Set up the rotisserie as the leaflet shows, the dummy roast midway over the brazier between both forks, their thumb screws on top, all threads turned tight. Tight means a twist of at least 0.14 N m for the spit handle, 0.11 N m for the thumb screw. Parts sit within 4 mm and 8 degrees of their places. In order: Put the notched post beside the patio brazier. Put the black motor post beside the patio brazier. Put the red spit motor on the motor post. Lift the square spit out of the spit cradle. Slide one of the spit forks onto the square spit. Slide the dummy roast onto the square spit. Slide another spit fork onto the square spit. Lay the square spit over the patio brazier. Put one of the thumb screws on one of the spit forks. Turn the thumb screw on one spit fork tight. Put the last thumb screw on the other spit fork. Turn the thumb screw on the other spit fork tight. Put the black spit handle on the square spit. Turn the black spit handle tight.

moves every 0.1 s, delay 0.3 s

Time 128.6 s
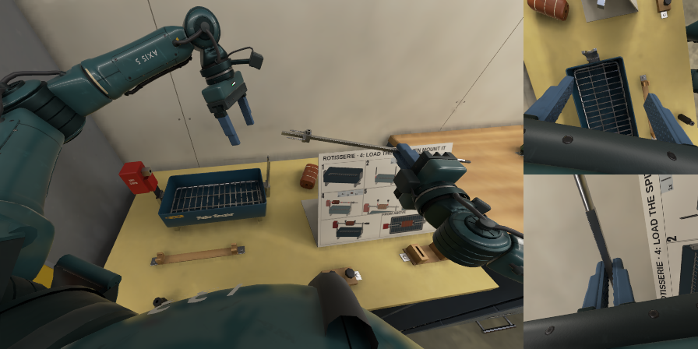C544 R583564343508500600501600500007e632554243 L492565359532594490471500404090e411536322 E518544

B500479451
B500485464
B500492481
B501497490
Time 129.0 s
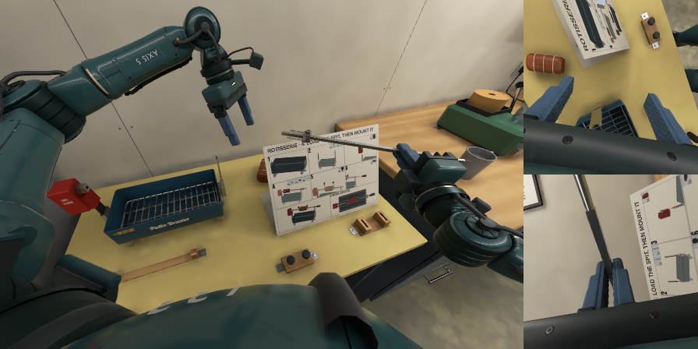C544 R583564343508500600500600500007e632554242 L491565359532594490471500404090e412536323 E518544

B505496484
B510492467
B515487450
B517484439
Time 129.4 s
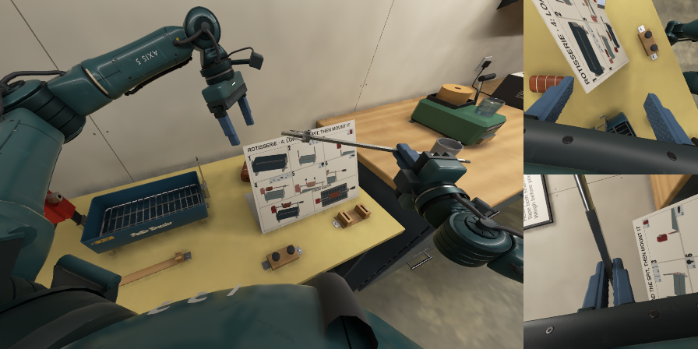C544 R583564343508500600500600500007e634554239 L491565359532594491471500404090e415536324 E518544

B519482434
B519482434
B517483439
B515486446
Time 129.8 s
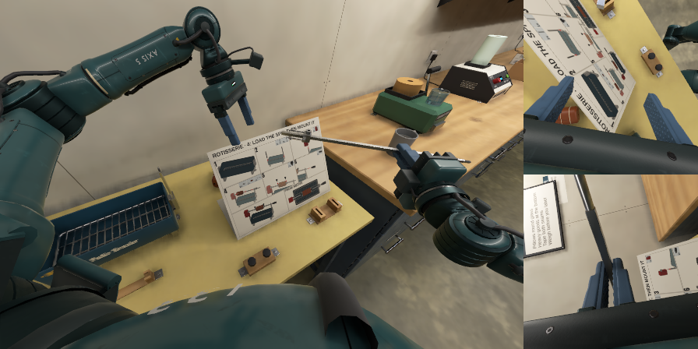C544 R583564343508500600500600500007e633554242 L492565359532594490471500404090e411536321 E518544

B511489459
B506494476
hold
hold
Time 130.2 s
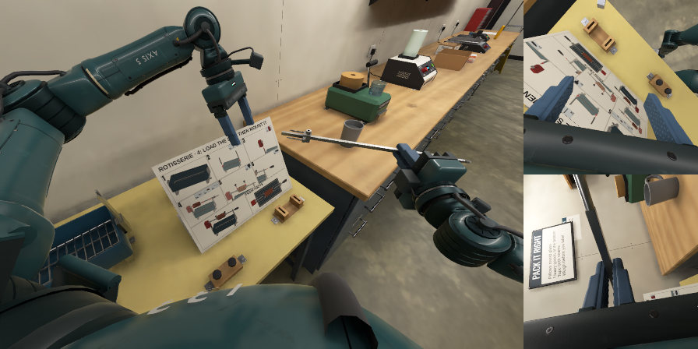C544 R583564343508500600500600500007e634554239 L491565359532594490471500404090e415536324 E518544

hold
L500500500
hold
hold
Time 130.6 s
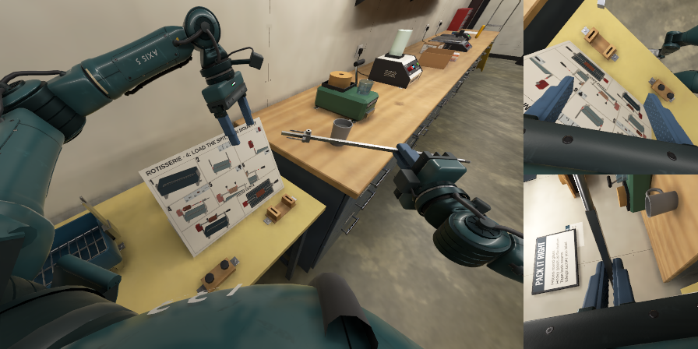C544 R583564343508500600501600500007e634554239 L492565359532594491471500404090e415536324 E518544

hold
L487494517498490503500
L473489534496480505500
L463491537496476506500
L457499532496475506500
